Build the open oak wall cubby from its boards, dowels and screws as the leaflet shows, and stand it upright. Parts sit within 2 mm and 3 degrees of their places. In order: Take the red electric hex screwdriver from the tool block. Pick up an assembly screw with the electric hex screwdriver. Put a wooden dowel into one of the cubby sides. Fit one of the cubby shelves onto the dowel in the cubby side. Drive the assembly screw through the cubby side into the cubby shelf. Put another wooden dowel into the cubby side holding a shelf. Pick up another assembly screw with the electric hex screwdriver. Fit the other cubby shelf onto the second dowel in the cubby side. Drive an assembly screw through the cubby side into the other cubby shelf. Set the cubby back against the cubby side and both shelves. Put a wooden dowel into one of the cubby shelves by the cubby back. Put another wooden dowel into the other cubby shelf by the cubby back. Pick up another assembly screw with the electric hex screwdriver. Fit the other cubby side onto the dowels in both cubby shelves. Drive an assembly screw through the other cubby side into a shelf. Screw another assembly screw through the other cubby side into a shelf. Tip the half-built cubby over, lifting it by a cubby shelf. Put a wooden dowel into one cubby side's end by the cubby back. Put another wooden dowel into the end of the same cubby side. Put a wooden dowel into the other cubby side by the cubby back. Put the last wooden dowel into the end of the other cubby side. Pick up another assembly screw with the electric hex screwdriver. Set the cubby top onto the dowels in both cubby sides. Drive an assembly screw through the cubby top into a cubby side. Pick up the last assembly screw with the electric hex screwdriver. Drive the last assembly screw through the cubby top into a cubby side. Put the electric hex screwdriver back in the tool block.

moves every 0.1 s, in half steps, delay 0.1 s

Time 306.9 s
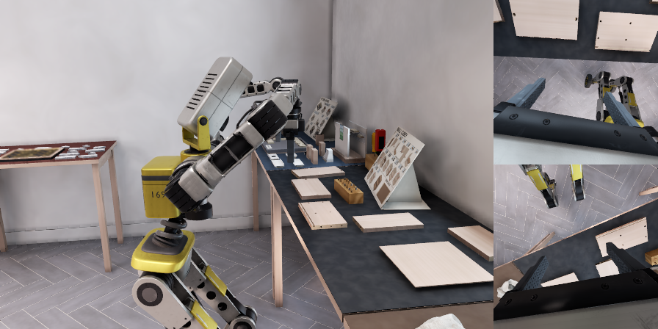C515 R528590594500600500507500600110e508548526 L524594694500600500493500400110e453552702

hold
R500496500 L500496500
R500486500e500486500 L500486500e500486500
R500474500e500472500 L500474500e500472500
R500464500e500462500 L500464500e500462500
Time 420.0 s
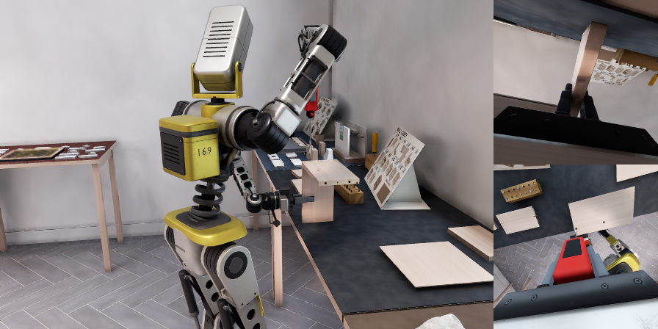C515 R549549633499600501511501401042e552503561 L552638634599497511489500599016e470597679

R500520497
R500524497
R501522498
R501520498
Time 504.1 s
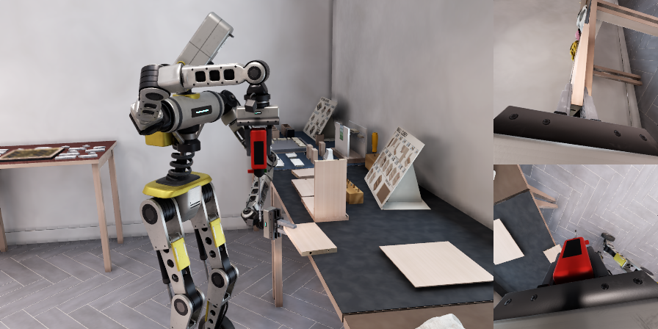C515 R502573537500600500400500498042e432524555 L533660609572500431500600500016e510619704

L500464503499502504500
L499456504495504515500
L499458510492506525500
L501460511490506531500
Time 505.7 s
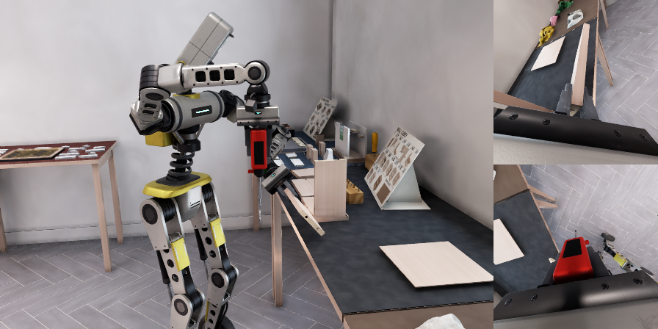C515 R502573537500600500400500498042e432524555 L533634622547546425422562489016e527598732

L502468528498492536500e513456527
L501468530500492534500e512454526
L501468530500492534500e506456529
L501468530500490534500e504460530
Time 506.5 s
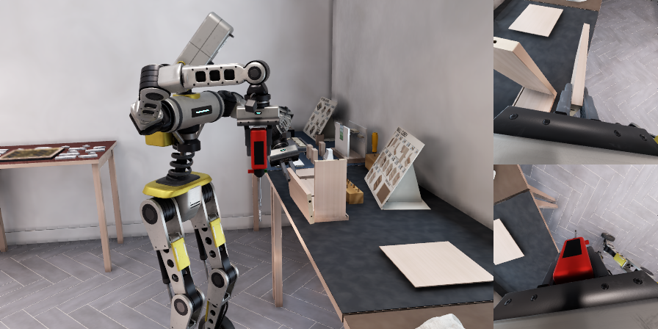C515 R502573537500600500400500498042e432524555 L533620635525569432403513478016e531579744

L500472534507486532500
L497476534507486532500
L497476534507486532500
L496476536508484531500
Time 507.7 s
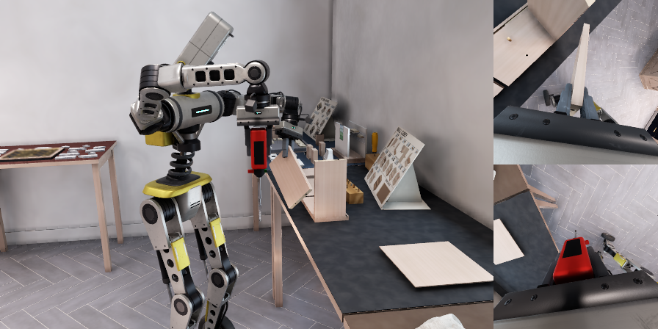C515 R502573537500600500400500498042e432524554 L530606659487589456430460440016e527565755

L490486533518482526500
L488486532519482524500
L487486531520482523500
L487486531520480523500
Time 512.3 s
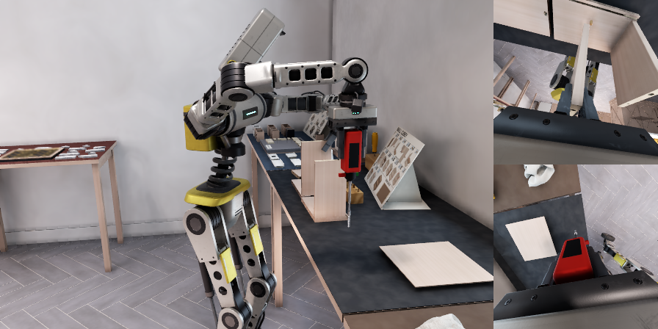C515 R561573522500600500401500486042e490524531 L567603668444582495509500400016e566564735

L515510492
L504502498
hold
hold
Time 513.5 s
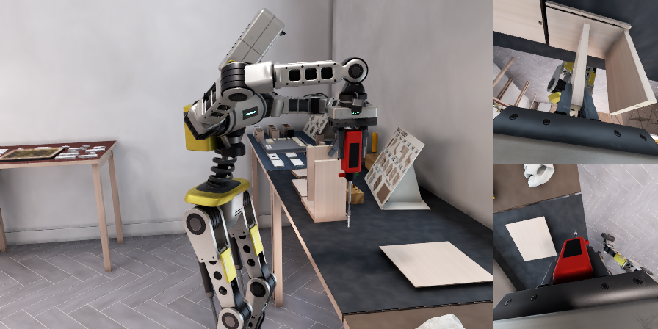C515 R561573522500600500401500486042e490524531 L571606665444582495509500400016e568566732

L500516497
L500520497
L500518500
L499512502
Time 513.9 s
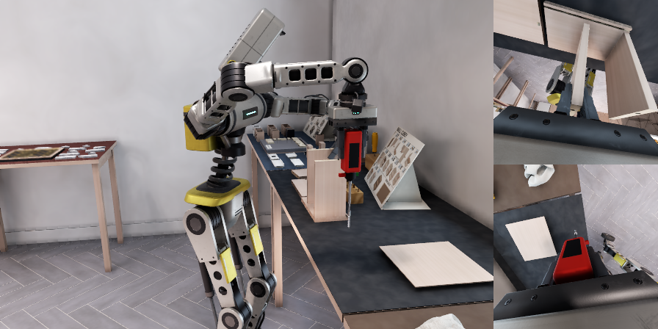C515 R561573522500600500401500486042e490524531 L571610665443582494510500401016e568567731

hold
hold
L497514500
L497522500
L499526502
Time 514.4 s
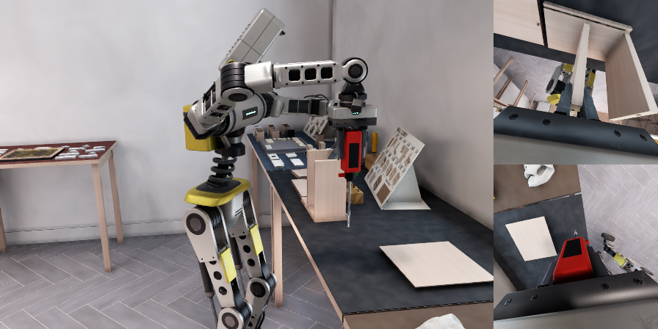C515 R561573522500600500401500486042e490524531 L571610665443582494510500401016e568567731

L499530502
L497534500
L497536500
L497534500
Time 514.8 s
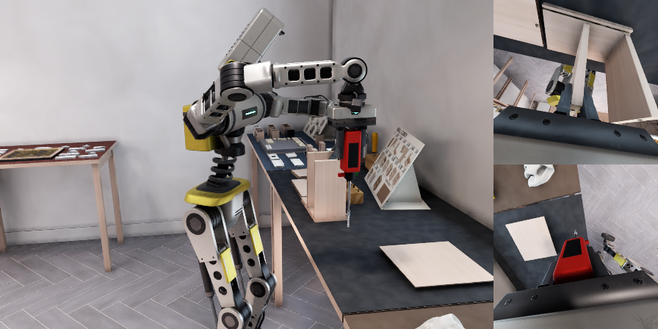C515 R561573522500600500401500486042e490524531 L571612665443582494510500401016e568568731

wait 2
L497534500
L497538500
L497538500
hold
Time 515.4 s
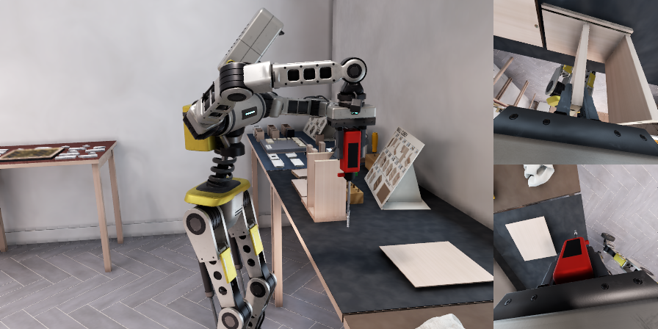C515 R560573522500600500401500486042e490524531 L571613665443582495510500401016e568568731

hold
L499528502
L499518502
L498508499499500502500
L498500499
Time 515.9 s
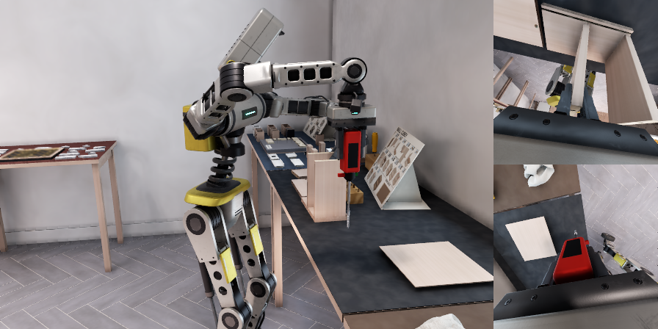C515 R561573522500600500401500486042e490524531 L571613665443582494510500400016e568569731

L498498499
hold
hold
L498500499499500502528
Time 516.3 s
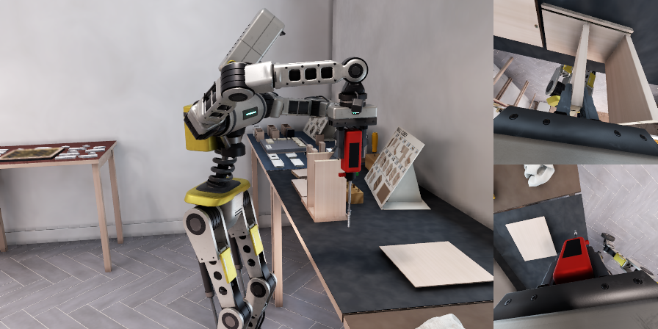C515 R561573522500600500401500486042e490524531 L571613665443582494510500400016e568569731

hold
hold
hold
hold
hold
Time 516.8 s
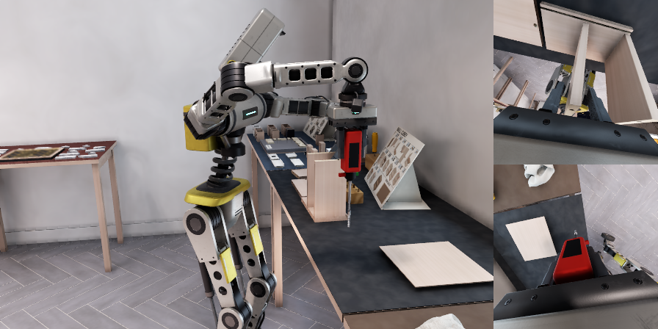C515 R561573522500600500401500486042e490524531 L571613665442581494510500400044e568569731

L504494501
L511482502
L521470503
L531458503
L531454503
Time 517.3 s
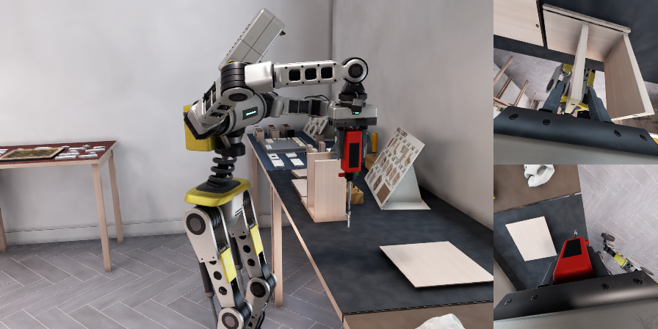C515 R561573522500600500401500486042e490524531 L574609665442581494510500400044e569568730

L526464501
L517478502
hold
hold
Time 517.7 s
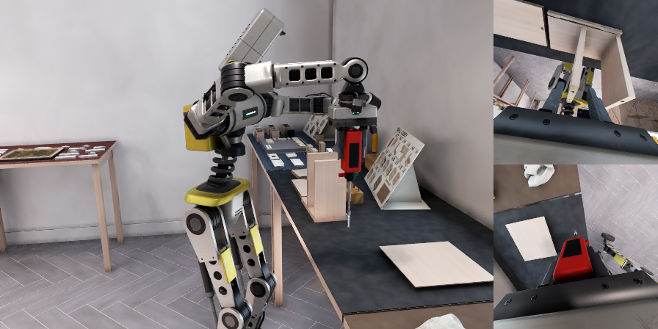C515 R561573522500600500401500486042e490524531 L580601666442581494510500400044e570565728

hold
hold
hold
L500502500
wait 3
L497490497495500496500e498490506
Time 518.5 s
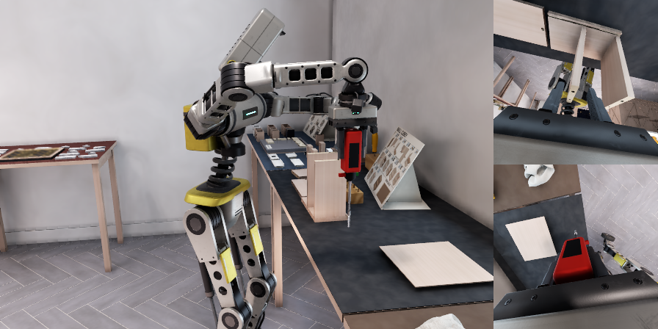C515 R561573522500600500401500486042e490524531 L580601666442581494510500400044e571565728

L495478493492500491500e493484515
L494462489485498484500
L492452485479498479500
L491446479477500475500
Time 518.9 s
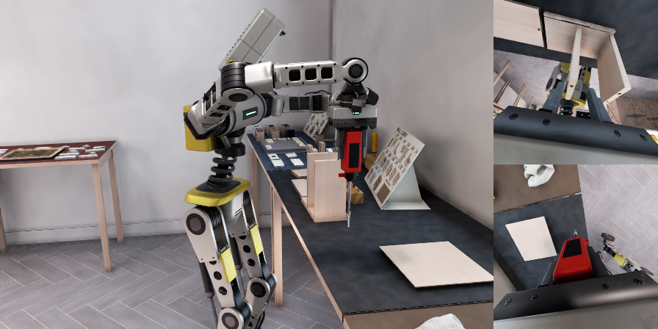C515 R561574522500600500401500486042e490524531 L579597664448585488510493401044e569563730

L490444475477502472500
L489444472478502470500
L489446470478500470500
L489446467481502470500
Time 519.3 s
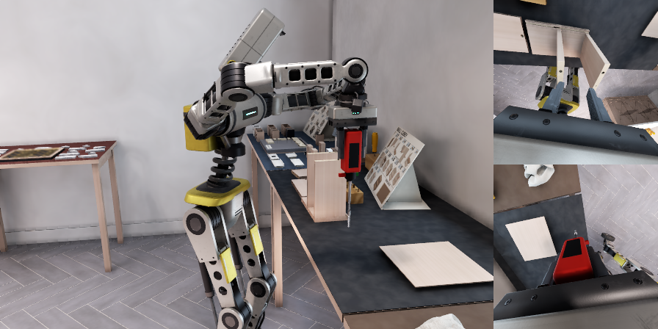C515 R561573522500600500401500486042e490524531 L577585659467590473506474404044e566559735

L489446464482502469500
L490450460482502469500
L490452457482504469500
L491454455483504467500
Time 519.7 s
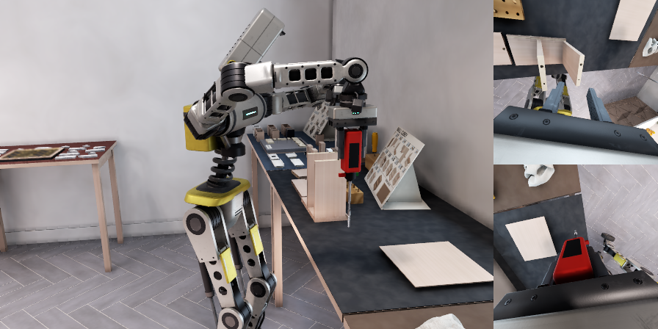C515 R561573522500600500401500486042e490524531 L574573651488591460496460409044e566556735

L491456452486502467500
L489458451487502465500
L491462450487504465500e516472466
L492464448489504467500e517470462
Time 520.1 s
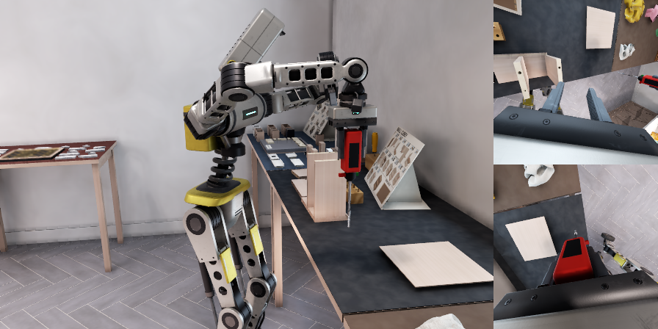C515 R561573522500600500401500486042e490524531 L572563640510586451483453414044e569552730

L492466445490502465500
L492470445492502464500
L493474447492504464500
L496478446493504465500
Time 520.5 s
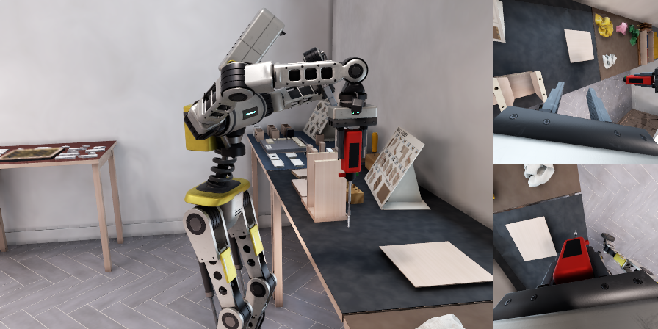C515 R561573522500600500401500486042e490524531 L570555628531577444468453418044e574545720

L496480446493502465500
L496484446494500464500
L498488448494500464500
L499490449494502464500
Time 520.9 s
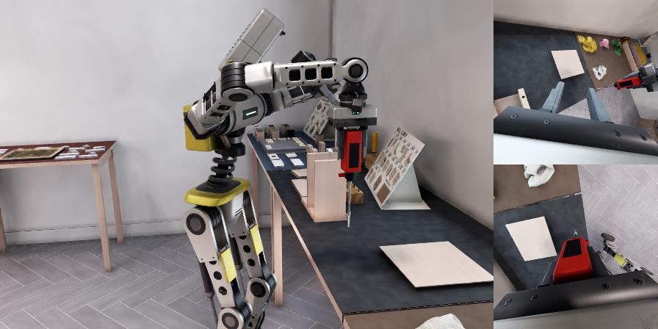C515 R561573522500600500401500486042e490524531 L569551616550563440454460420044e577540708

L502494452494500464500
L502500454496498465500
L504504459497498463500e501486450
L507506461497498463500
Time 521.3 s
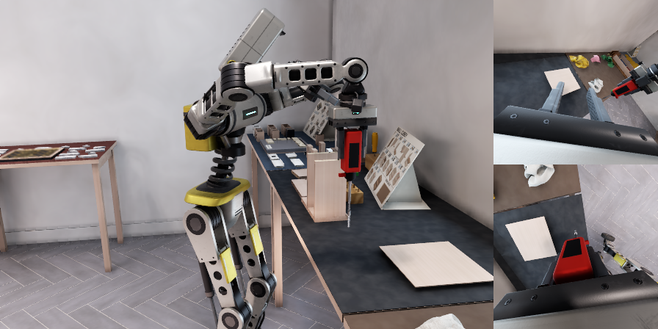C515 R561573522500600500401500486042e490524531 L570550605565545439445472421044e578537695

L509510465497498463500
L512516471497496463500
L514520475496494465500
L515520479496494465500
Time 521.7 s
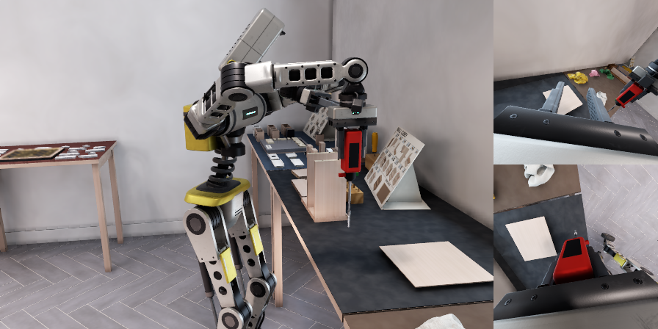C515 R561573522500600500401500486042e490524531 L572552597576523439441487420044e578536684

L515520486496492468500e496504462
L512518492497494476500
L508512494499496483500
L504508498
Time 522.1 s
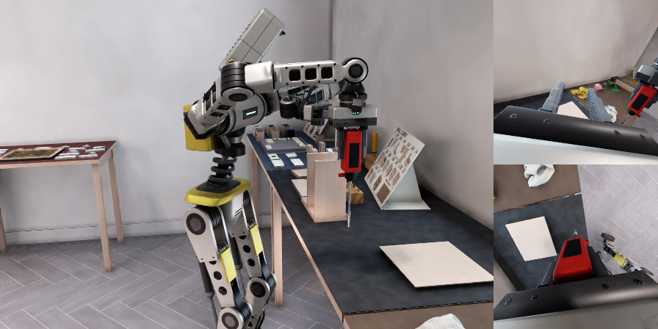C515 R561573522500600500401500486042e490524531 L575557593582503443443498418044e577538676

hold
hold
hold
hold
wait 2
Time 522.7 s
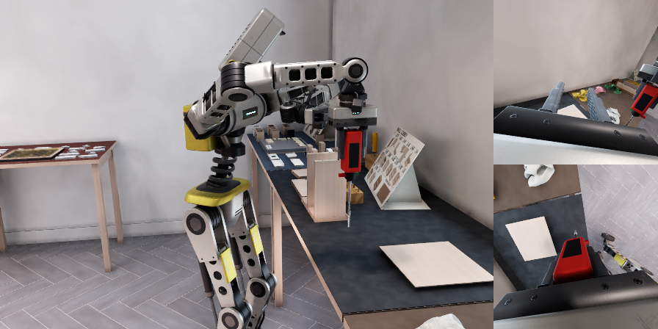C515 R561573522500600500401500486042e490524531 L575558593583500444444500417044e577539675

L500498500
hold
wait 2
B501500504
B506500516
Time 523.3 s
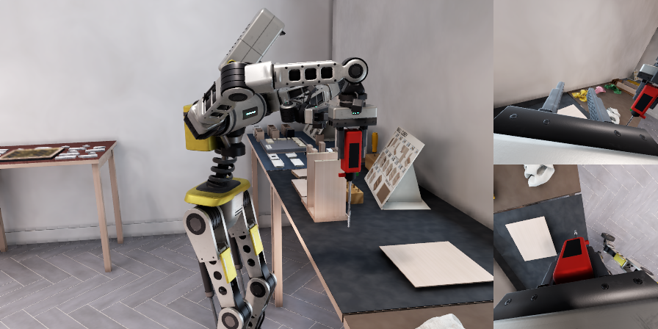C515 R561573522500600500401500486042e490524531 L575558593583500444444500417044e577538675

L500500503 B514500533
R506500502 L505502504 B520501549
B525502559
B527502564
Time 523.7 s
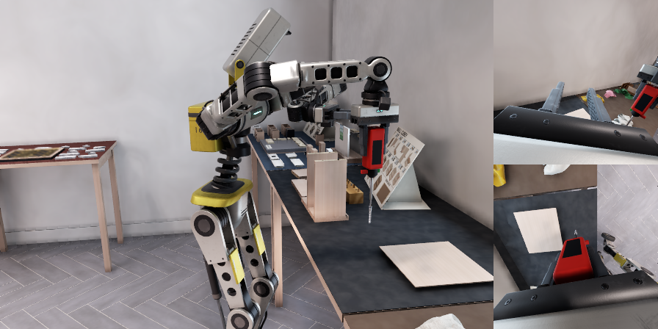C515 R581574531500600500403500474042e505524531 L587558603589501454454500411044e579538683

R500496503 B526501564
B524501559
B520501548
B513501533
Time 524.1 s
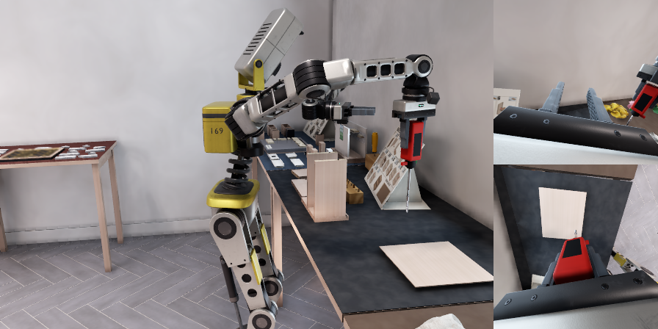C515 R611574550499600500410499457042e538524536 L604558622596501471471500404044e580539699

R497496497 B506500516
B496500507
R494496495 L495498496 B484500511
R494496500 B471499523
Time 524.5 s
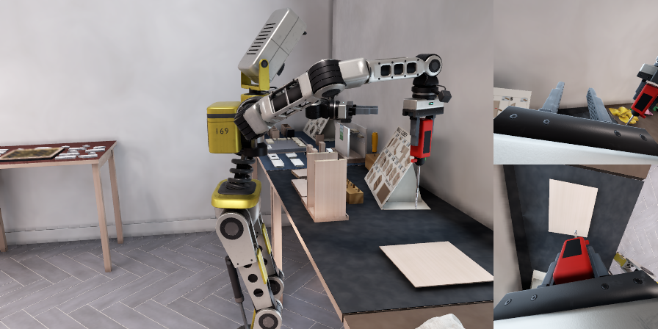C515 R617574556499600500412499452042e547524540 L606558628597501476476500403044e579538705

R496494505 L496496505 B459499534
B450498542
R497496503 L496498502 B444498548
B440497551
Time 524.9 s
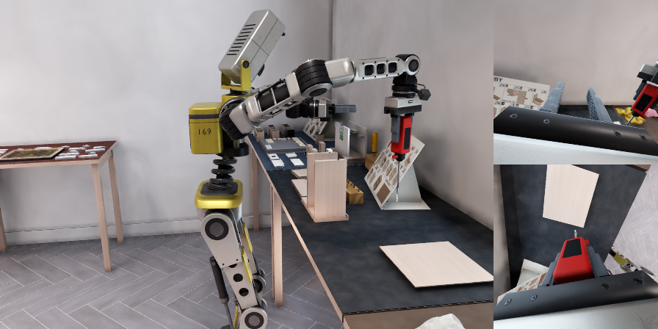C515 R606573572499600500418499443042e540524546 L587558642599501487487500401044e556539714

B439497551
B442497548
L500500500 B449498543
B458498536
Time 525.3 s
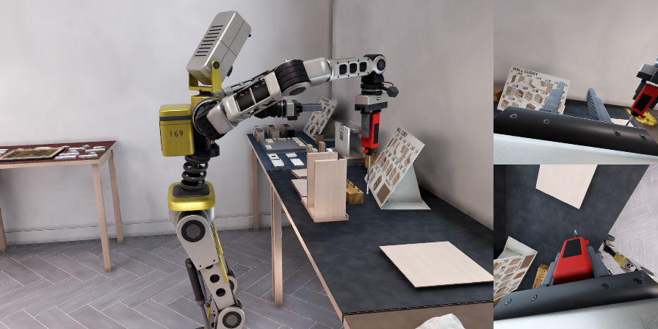C515 R588573591500600500428500431042e527524556 L559557657600500502502500400044e517539724

B469499526
R503500497 L504502498 B482500515
hold
L504502498
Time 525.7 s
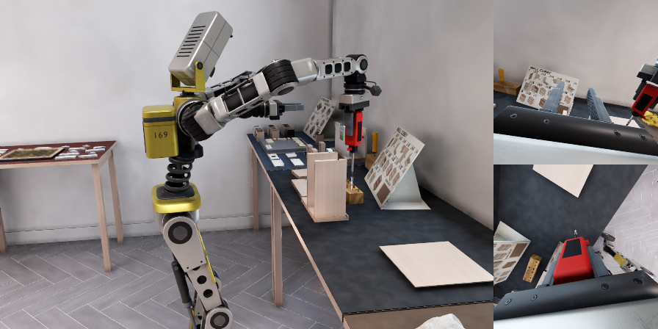C515 R579573598500600500433500426042e519524560 L545557662600500509509500400044e495539727

hold
hold
L497498500
hold
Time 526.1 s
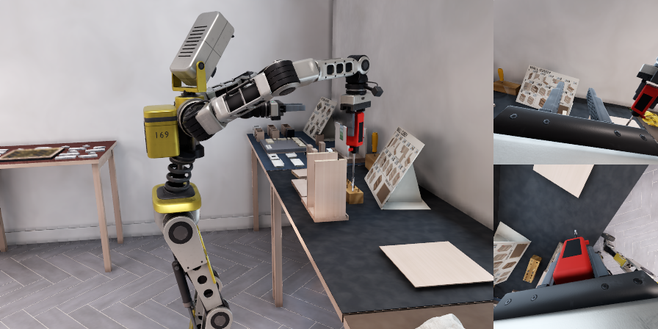C515 R580573598499600500433500426042e520524560 L546558662600500509509500400044e496539726

hold
hold
L500504497500500494500
L498512493502498489500
L490532487502492486500
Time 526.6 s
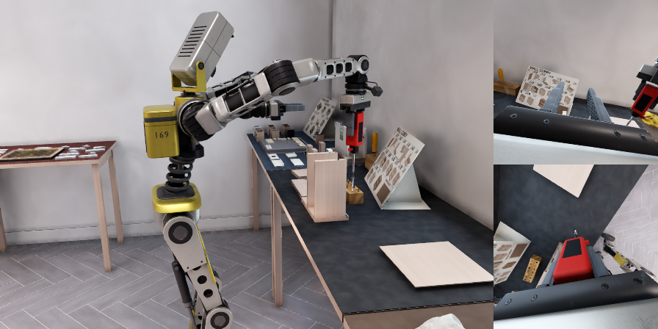C515 R580573598500600500433500426042e520524560 L546558662600499509509500400044e496539726

L481550479500488484500e534524429
L479548469498494493500e518442397
L486530488498494499500e487372378
L491518511498488499500e480404406
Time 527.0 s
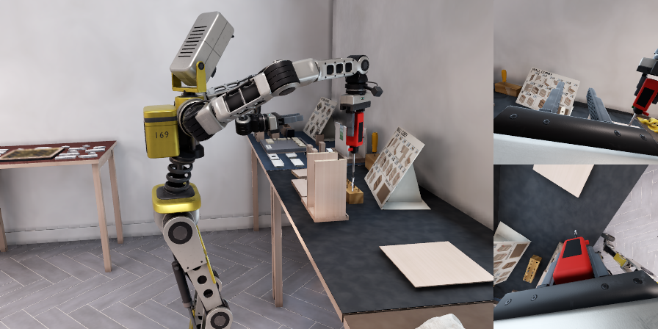C515 R580574598499600500433499426042e520524560 L543567657598490514514499401044e501537711

L492518509496488502500e492470448
L492524501496492505500e500496466
L491524498497494503500e500496463
L490522497499494502500e498494459
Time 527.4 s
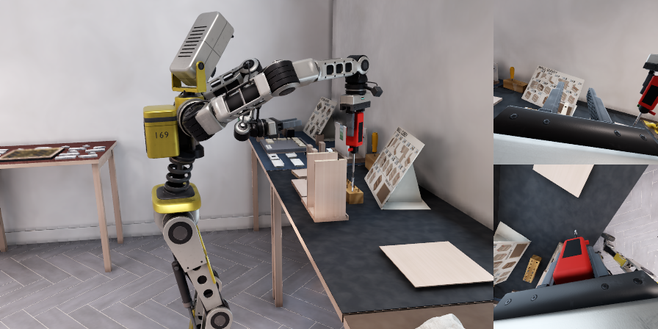C515 R580574598499600500433500426042e520524560 L541572658597491522522497402044e498525695

L488524495497494503500e497496458
L483550496495490509500e500510445
L475582495493484515500e506532431
L474598493493484518500e514554444
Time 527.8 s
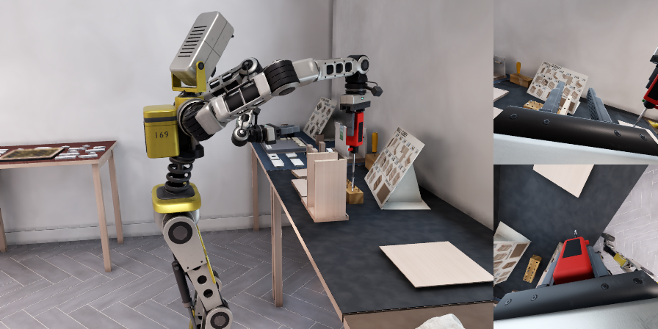C515 R580573598500600500433500426042e520524560 L539579657596494528527496404044e498525685

L480604499496488517500e520570467
L490604505495496515500e522576490
L501602508497504510500e524586512
L515596513500514506500e521590528
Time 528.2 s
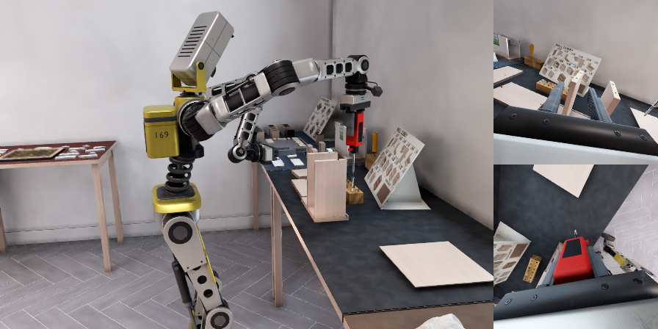C515 R580574598500600500433500426042e520524560 L535601657593507536536496407044e502540676

L530590518504520498500e517586544
Re500500500 L537574519505526494500e512582560
L537558519505528491500e504584588
L529540515505522491500e496572584
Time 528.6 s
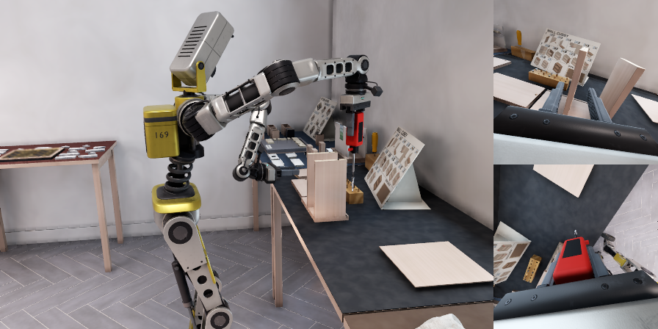C515 R580573598500600500433500426042e520524560 L540621660597506523523498403044e506559685

L519524511504516493500e492550562
L510510503e495520533
L504502501501504498500e498506511
hold
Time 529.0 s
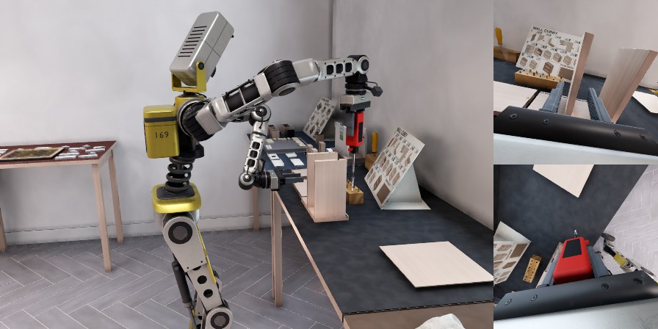C515 R580573598499600500433500426042e520524560 L545628663599500511511500401044e505571699

hold
hold
hold
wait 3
L513500500e498504511
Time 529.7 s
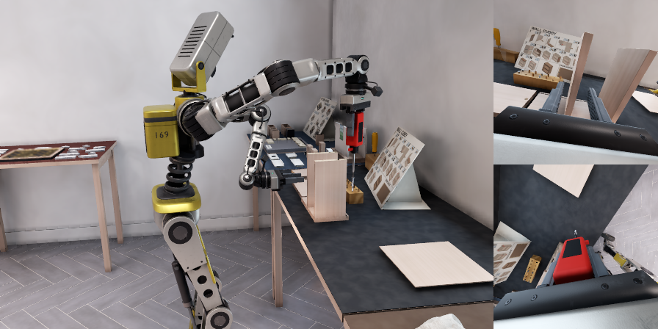C515 R580573598499600500433500426042e520524560 L545627663600500510510500400044e505571699

L527500502499500502500e496508523
L537500506e495508527
L541500504e494510529
L541500504500500500500e492516525
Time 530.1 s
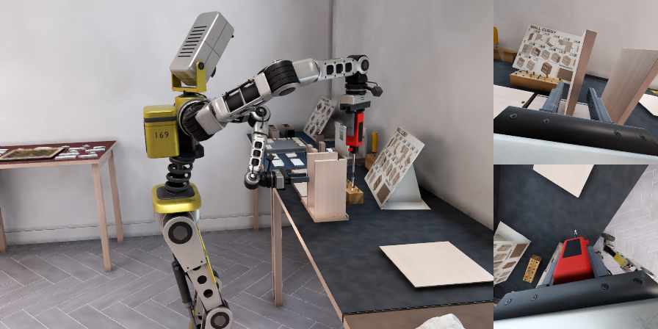C515 R580573598499600500433500426042e520524560 L552627663599500510510500401044e504572703

L539500504e492518522
L533500505e494512516
L526500504e497508510
L514498502e498504506
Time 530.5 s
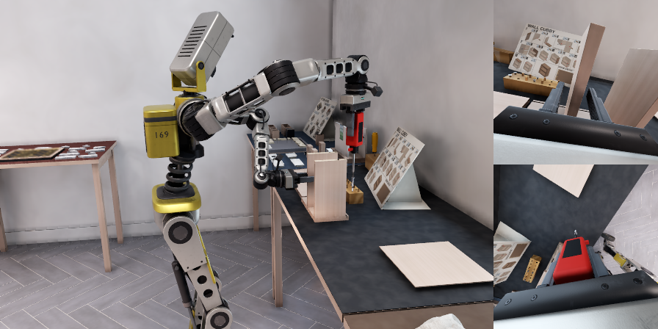C515 R580574598499600500433500426042e520524560 L560627664599500510510500401044e503575708

hold
hold
L498500499500500500460
L500500500500500500460
